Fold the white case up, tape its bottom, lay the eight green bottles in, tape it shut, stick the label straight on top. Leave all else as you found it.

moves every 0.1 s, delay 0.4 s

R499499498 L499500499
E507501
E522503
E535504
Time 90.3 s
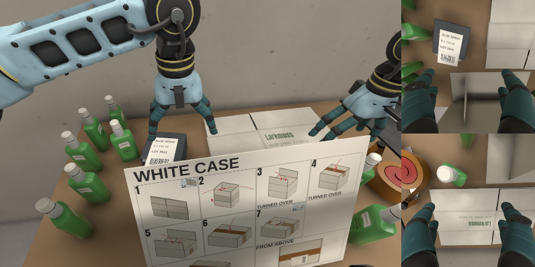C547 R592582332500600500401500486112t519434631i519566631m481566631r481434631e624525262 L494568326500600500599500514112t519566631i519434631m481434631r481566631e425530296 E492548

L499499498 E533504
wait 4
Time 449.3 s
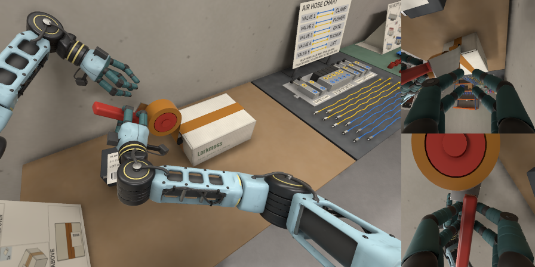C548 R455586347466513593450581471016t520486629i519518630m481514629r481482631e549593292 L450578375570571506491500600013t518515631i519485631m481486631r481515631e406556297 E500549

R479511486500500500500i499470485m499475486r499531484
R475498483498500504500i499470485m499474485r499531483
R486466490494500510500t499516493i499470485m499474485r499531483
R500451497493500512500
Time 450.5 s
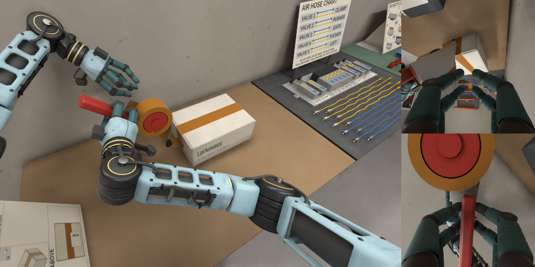C548 R449579344465516592440571464016t519485630i519517630m481514629r481483630e542592290 L450578375570571506491500600013t518515631i519485631m481486631r481515631e406556297 E500549

R503500499
hold
R502499498
L501498498
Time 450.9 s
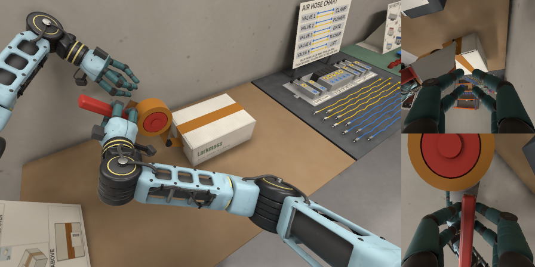C548 R449579344465516592440571465016t519485630i519517630m481514629r481483630e542592291 L450578375570571506491500600013t518515631i519485631m481486631r481515631e406556297 E500549

hold
R502498499
R507480502498500504500
R514451506495500510500
R520428509492500515500
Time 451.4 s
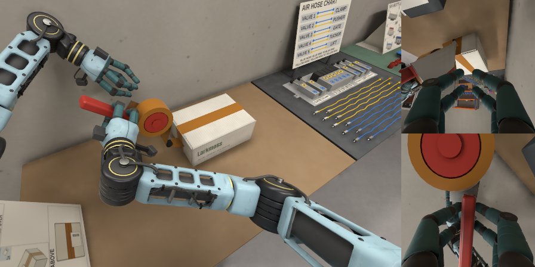C548 R450579344465516592440571465016t519485630i519517630m481514629r481483630e543592290 L450578375570571506491500600013t518515631i519485631m481486631r481515631e406556297 E500549

R521418509492500515500
R516435506494500512500 L491500487501503502500
R509461502 L473501470501507506500
R503485499 L457502454502512510500
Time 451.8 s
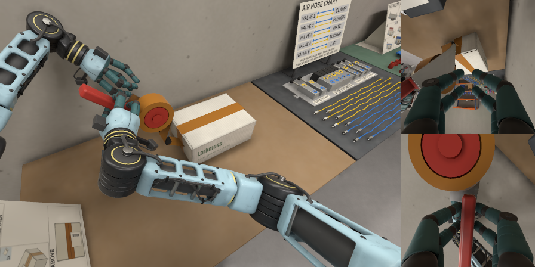C548 R453567346463518591433563461016t519485630i519517630m481515629r481483630e543590292 L450578375570571506491500600013t518515631i519485631m481486631r481515631e406556297 E500549

L449502446501515512500
L448502444501517513500
L449502445500518513500
L449502446500517512500
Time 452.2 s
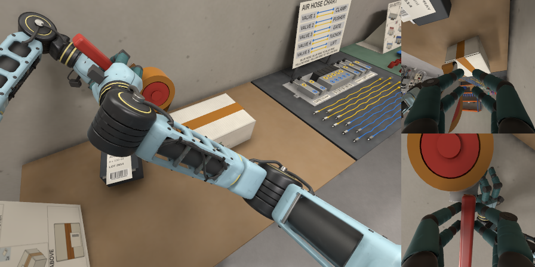C548 R457550348461519590427553457016t519485630i519517630m481515629r481483630e539585294 L443579367567575503498498600013t518515631i519485631m481485631r481515631e399556291 E500549

R502499499500500500500t499516492i500471485m500474486 L449502446499515510500
L448502445499510507500
L448502445
L458502455
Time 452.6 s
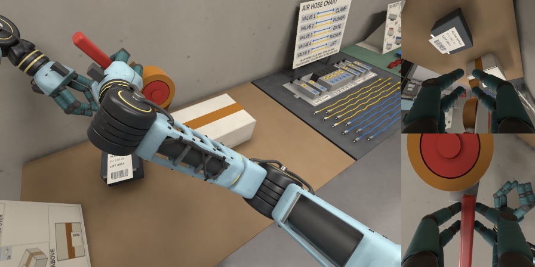C548 R457550348461519590427553457016t519485630i519517630m481515629r481483630e540585295 L427580351556583494515498599014t518515631i519485631m481485631r481515631e391556282 E500549

L476500472
hold
L500499498499501500500
hold
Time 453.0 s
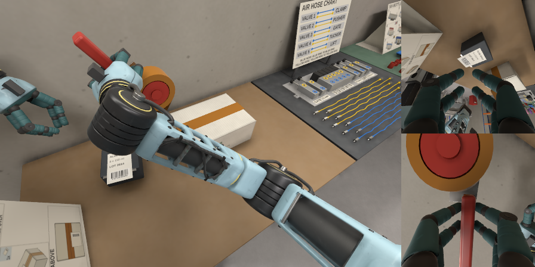C548 R457550348461519590427552457016t519485629i519517630m481515629r481483630e540585295 L407582331548587488525499597014t518515631i519485631m481485631r481515631e381553263 E500549

hold
L501499497
hold
B500499500
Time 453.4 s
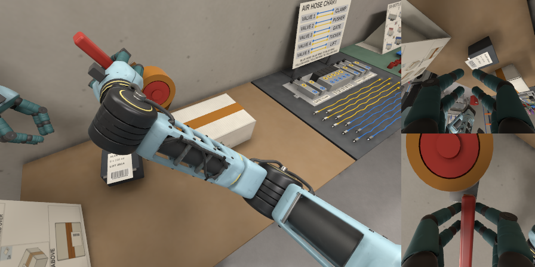C548 R457550348461519590427552457016t519485629i519517630m481515629r481483630e540585295 L405582329548587487526500597014t518515631i519485631m481485631r481515631e380552261 E500549

B502495497
B505486493
B508476487
B511466482
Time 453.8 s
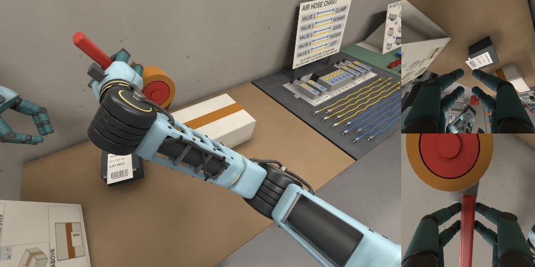C548 R457550348461519590427552457016t519485629i519517630m481515629r481483630e540585295 L405582329548587487526500597014t518515631i519485631m481485631r481515631e380552261 E500549

R507498500 B515458478
R504498499501500499500 B517450474
B519443471
B520438468
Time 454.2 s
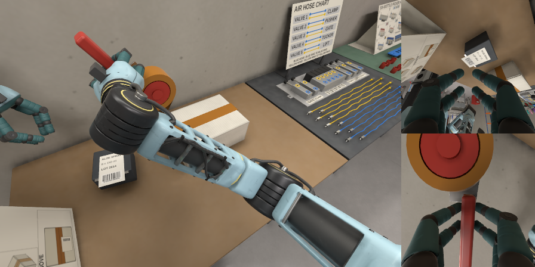C548 R458550349461519590427553457016t519485629i519517630m481515629r481483630e542585295 L406582329549586487526500597014t518515631i519485631m481485631r481515631e382552262 E500549

R502498497 B521434466
B522431464
B522430464
B522431464
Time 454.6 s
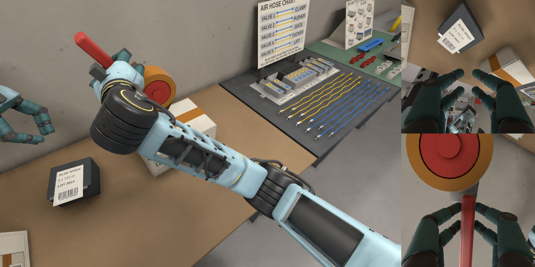C548 R457550348461519590427553457016t519485629i519517630m481515629r481483630e541585295 L405582329549586487526500597014t518515631i519485631m481485631r481515631e381552261 E500549

B521434465
B521438467
B519443470
B517449474
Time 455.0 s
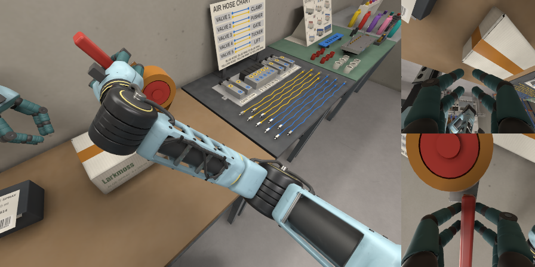C548 R457550348461519590427553457016t519485629i519517630m481515629r481483630e540585295 L405582329548587487526500597014t518515631i519485631m481485631r481515631e380552261 E500549

B514456478
B512464482
B509474486
Rm500475487r500531482 B506484491
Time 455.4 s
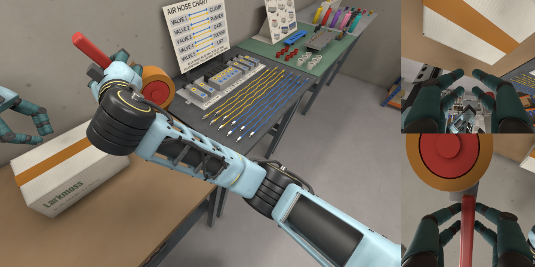C548 R457550348461519590427553457016t519485629i519517630m481515629r481483630e536585294 L404582329548587487526500597014t518515631i519485631m481485631r481515631e376552258 E500549

hold
hold
hold
hold
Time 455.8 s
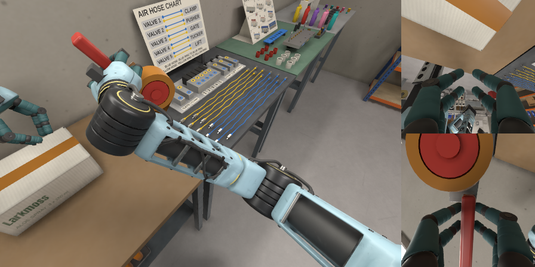C548 R456550348461519590427553457016t519485629i519517630m481515629r481483630e538585294 L404581329548587487526500597014t518515631i519485631m481485631r481515631e378552261 E500549

hold
R505500500499500501500
R505506499492502508500e503497503 L502499499
R505512497484504517500e505496505
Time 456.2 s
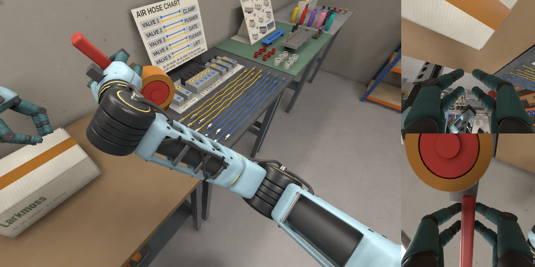C548 R457550348461519590427553457016t519485629i519517630m481515629r481483630e541585295 L405582329549586487526500597014t518515631i519485631m481485631r481515631e381552261 E500549

R507517497478507523500e504499502
R509518498475508525500e503502500
R511517499474509525500e502501500
R511516498474511525500e503500501
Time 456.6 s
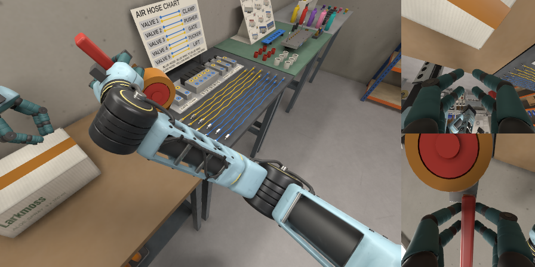C548 R458552348461523589422543455016t519485629i519517630m481515629r481483630e541585296 L404582329548587487526500597014t518515631i519485631m481485631r481515631e380552261 E500549

R511515498474512524500e503498502
R511514498474513523500e500500500
R511513498475514522500e500500500
R511513498475516522500e500499501
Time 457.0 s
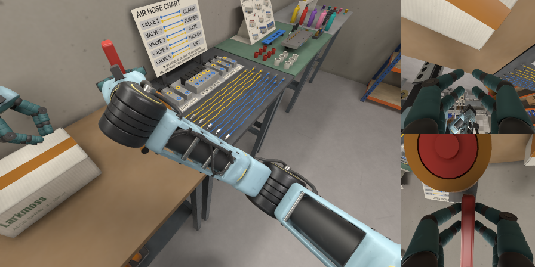C548 R461559348461538584410503457016t519484629i519516630m481515629r481484630e542586296 L404582329548587487526500597014t518515631i519485631m481485631r481515631e380552261 E500549

R511514498475517521500e504495505
R511514499475518521500e505494506
R511514499475519520500e505495505
R511515499475520519500e504495504
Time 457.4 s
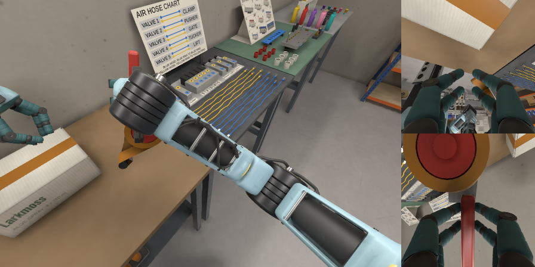C548 R464565348462552576409467477016t519484630i519516630m481515629r481484630e543586296 L404582329548587487526500597014t518515631i519485631m481485631r481515631e380552261 E500549

R511516499475521518500i500473486r500529483e503497503
R511516499475523518500e504497503
R511518499475524517500e504497503
R511519498475524516500e505498503
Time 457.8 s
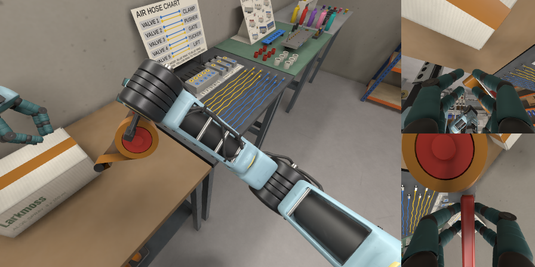C548 R467571348464564567418443510016t519483630i519515630m481516629r481484629e545585297 L404582329548587487526500597014t518515631i519485631m481485631r481515631e380552261 E500549

R511521499476525515500e505498503
R510522499476526514500e503501500
R509524499476527513500e503501500
R509526498476527512500e501503498
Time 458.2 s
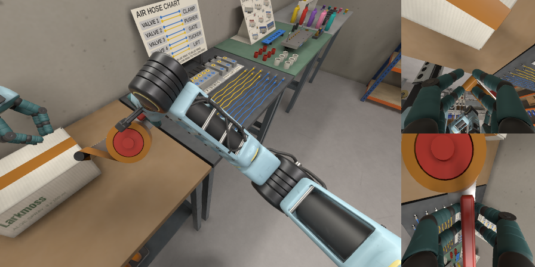C548 R470578347467576556439437548016t518483630i519515630m481516629r481484629e546584298 L404582329548587487526500597014t518515631i519485631m481485631r481515631e380552261 E500549

R509529499477528511500e503503499
R508531499478529510500e500506496
R507535499478530508500e500506496
R507538499478530507500m500473486r500528485e499506496
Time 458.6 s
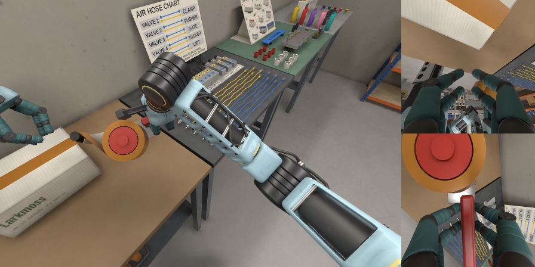C548 R473587347471585544469448580016t518483630i519515630m481516629r481484629e548584298 L404582329548587487526500597014t518515631i519485631m481485631r481515631e380552261 E500549

R506540499479531506500e497507494
R505543499480531505500e495509492
R504547499480531504500e495507493
R504547499482530503500e495505494
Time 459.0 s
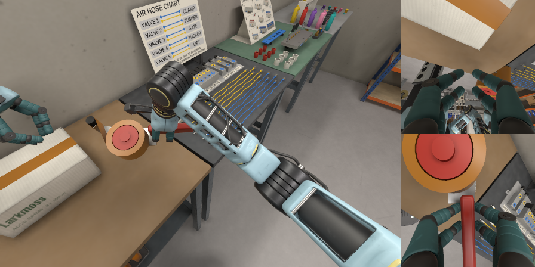C548 R476600347475592530504470595016t518483630i519515630m481516629r481484629e548586297 L404582329548587487526500597014t518515631i519485631m481485631r481515631e380552261 E500549

R503534499487521502500e497503496
hold
R501502498499503502500
hold
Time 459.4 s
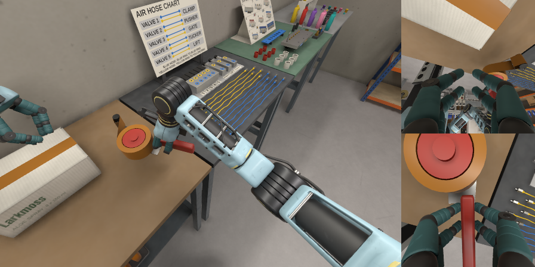C548 R477614347480597517536492593016t518483630i519515630m481516629r481484629e546588295 L404582329548587487526500597014t518515631i519485631m481485631r481515631e380552261 E500549

R502498499
R502501499
R501514500
R501527500500500502500
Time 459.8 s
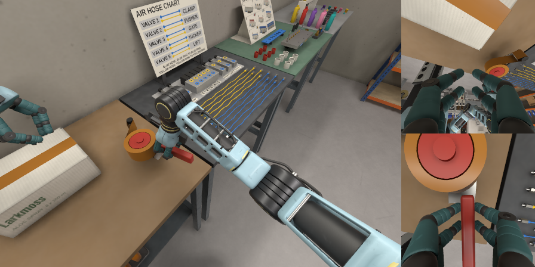C548 R477621347481598511549499587016t518483630i519515630m481516629r481484629e545589294 L404582329548587487526500597014t518515631i519485631m481485631r481515631e380552261 E500549

R501534500
R501531499
R501522499
R501515499
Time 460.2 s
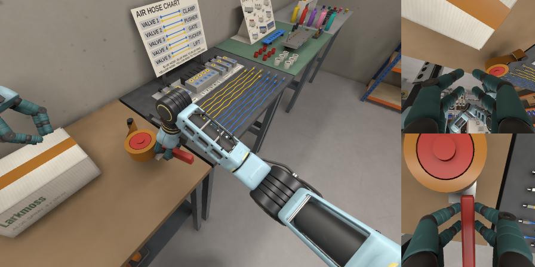C548 R477625347481598511549500587016t518483630i519515630m481516629r481484629e545590294 L404582329548587487526500597014t518515631i519485631m481485631r481515631e380552261 E500549

R501507499
R502504499
hold
R501500499
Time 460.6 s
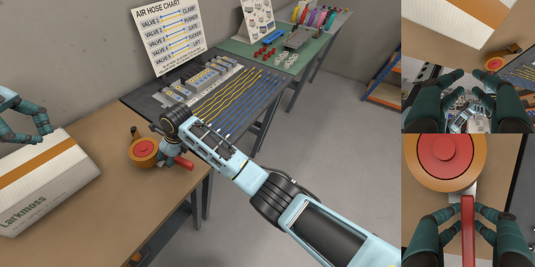C548 R477635348481597511549500587016t518483630i519515630m481516629r481484629e545593292 L404582329548587487526500597014t518515631i519485631m481485631r481515631e380552261 E500549

R501499498500500501500
hold
Ri499473484m499473486
R501499499500500500500t500514495i499479490m499479491r499522490 L502499498
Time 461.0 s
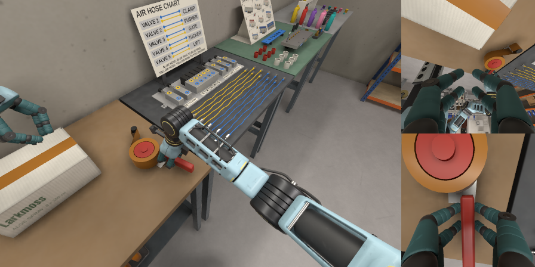C548 R477636348480597511549500587016t518483630i519515630m481516629r481484629e546593291 L404582329548587487526500597014t518515631i519485631m481485631r481515631e380552261 E500549

Rt500505498i500492497m500493497r500508497 L505497498
R501499499t500499500i500501500m500501500r500499500 L508496497
Rt500497500i500503500m500503500r500497500 L513494497
Rt500495500i500505500m500504500r500495500 L518493496
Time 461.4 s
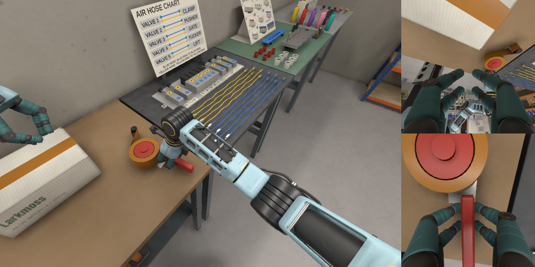C548 R477636347480597511549500587016t518483630i519515630m481516629r481484629e546593291 L404582329548587487526500597014t518515631i519485631m481485631r481515631e380552261 E500549

R501498499t500491501i500511500m500509501r500491501 L524490495
R501495499i500509500 L528488495
R502486499 L531487494
R502475499i500502500 L532486494
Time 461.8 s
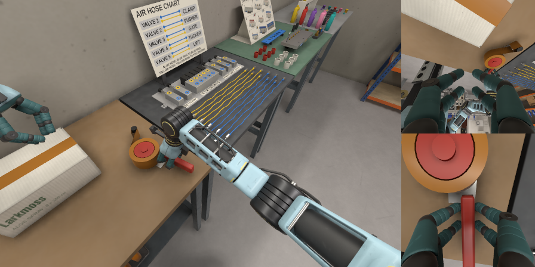C548 R477636348480597511549500587023t518480630i519519631m481519630r481481630e546593291 L408580328548587487526500597014t518515631i519485631m481485631r481515631e380552261 E500549

R501463499m500502500r500498500 L532487494
R501456498501497499500 L532487494
R501461497506485496500 L531487494
R502472496512470492500 L531486494
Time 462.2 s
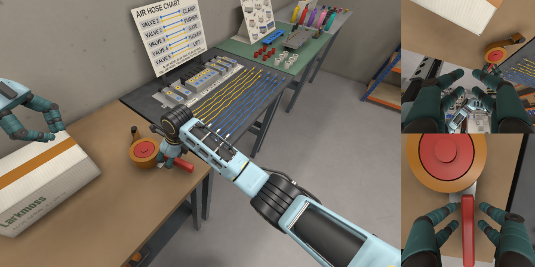C548 R477632348479597511549500587039t518473631i519528631m481527631r481473631e546593292 L418576327548587487526500597014t518515631i519485631m481485631r481515631e380552262 E500549

R503482494515460489500e510488511 L532486494
R504487493516456487500 L532487494
R504490491516455485500 L532487494
R505493490515455484500 L530488495
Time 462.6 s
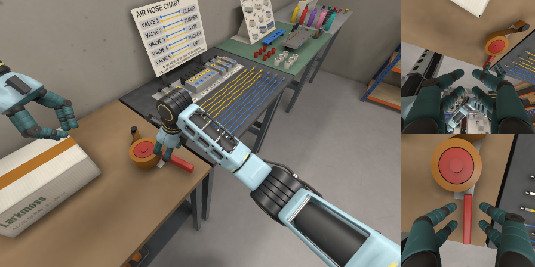C548 R477619347481597515536493593039t518473631i519528631m481528631r481472631e546589295 L428572325548587487526500597014t518515631i519485631m481485631r481515631e381552264 E500549

R505496489514456482500 L521491496
R506497488513456481500
R506499487513456480500 L504498498
R506500486512457479500
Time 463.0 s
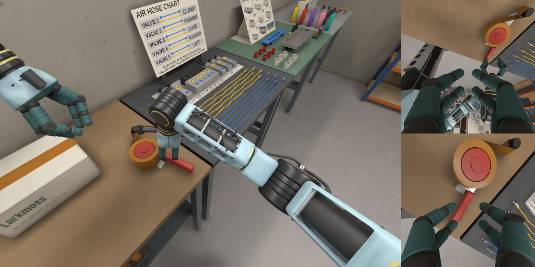C548 R478616345487596526481472594039t518473631i519528631m481528631r481472631e551586298 L439568324548587487526500597014t518515631i519485631m481485631r481515631e382552268 E500549

R507501486511457478500
R508502485510458477500
R508503484510458475500e508484509
R508504484509459474500e506483509
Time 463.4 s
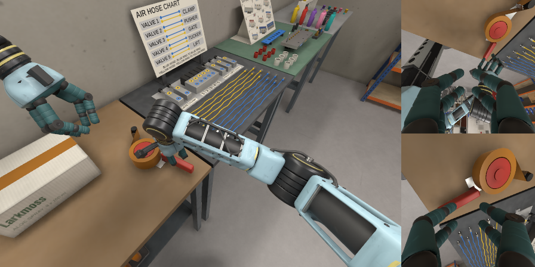C548 R480616341493593536430470565039t518473631i519528631m481528631r481472631e555583301 L441567323548587487526500597014t518515631i519485631m481485631r481515631e383552269 E500549

R508505484508460473500e503481509
R508505484507460472500
R508506484507461470500
R508506484506462469500
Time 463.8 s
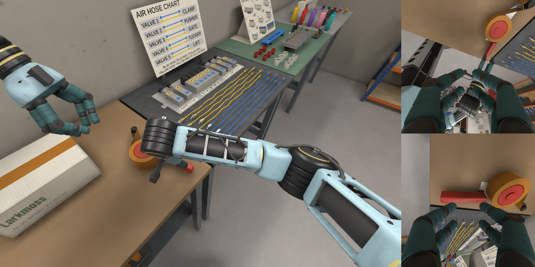C548 R483617337499589546402489518039t518473631i519528631m481528631r481472631e559579303 L441567323548587487526500597014t518515631i519485631m481485631r481515631e383552269 E500549

R507505484505463468500
R507505484504463467500
R507504485504464466500
R507504486503465465500
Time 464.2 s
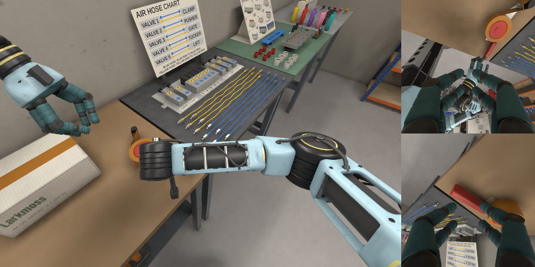C548 R485619332505583555407524472039t518473631i519528631m481528631r481472631e559572306 L441567323548587487526500597014t518515631i519485631m481485631r481515631e383552269 E500549

R507503487503466465500
R506502487502468466500
R505500491501478476500
R503499495500489487500
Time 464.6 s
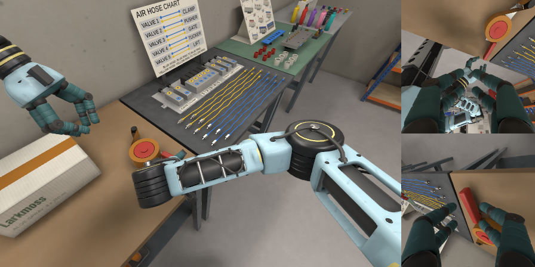C548 R488620327511576563444558441039t518473631i519528631m481528631r481472631e555566308 L441567323548587487526500597014t518515631i519485631m481485631r481515631e383552269 E500549

hold
hold
hold
hold
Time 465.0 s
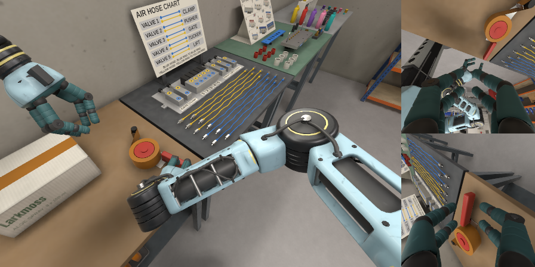C548 R489621324515571569484571431039t518473631i519528631m481528631r481472631e551561308 L441567323548587487526500597014t518515631i519485631m481485631r481515631e383552269 E500549

hold
L501500499
hold
L501500500
hold
L501499499
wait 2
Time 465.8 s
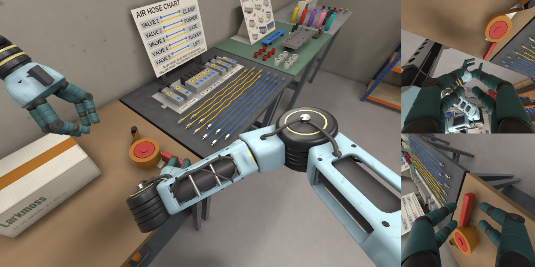C548 R489621324515571569485570431039t518473631i519528631m481528631r481472631e551561308 L441567324548587487526500597014t518515631i519485631m481485631r481515631e383552269 E500549

B499504505
B497510515
B495518527
B493526538
B491533548
B488539557
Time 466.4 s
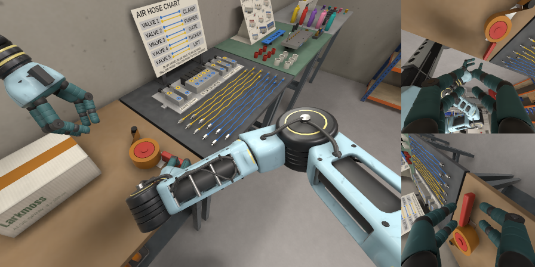C548 R489621324515571569484570431039t518473631i519528631m481528631r481472631e548561308 L441567324548587487526500597014t518515631i519485631m481485631r481515631e381552268 E500549

B486544565
B484548571
B483552577
B482555581
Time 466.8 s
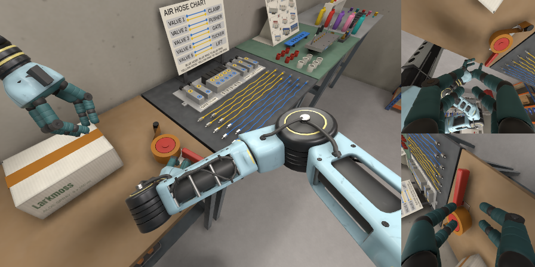C548 R489621324515571569484570431039t518473631i519528631m481528631r481472631e550561308 L441567323548587487526500597014t518515631i519485631m481485631r481515631e382552269 E500549

B482556584
B481557585
B481557584
B482555581
